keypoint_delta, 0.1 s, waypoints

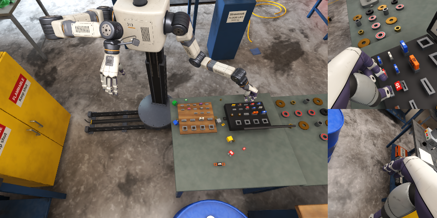R -231 639 518, 0 100 0, -21 0 -98, 96, tips 15 -12 123, 21 106 124, 4 106 125, -13 107 122, -28 104 102. L 537 1045 660, 2 93 -35, -100 0 -5, 3, tips 15 -34 124, 16 -60 125, 6 -44 74, -10 -40 66, -22 -39 60. Base. Camera 2019, -3 86 50, 100 4 0

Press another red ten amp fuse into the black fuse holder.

R500500499 L504527482491500499500500497t500500500i500500500m500500500r500500500l500500500 B500500499
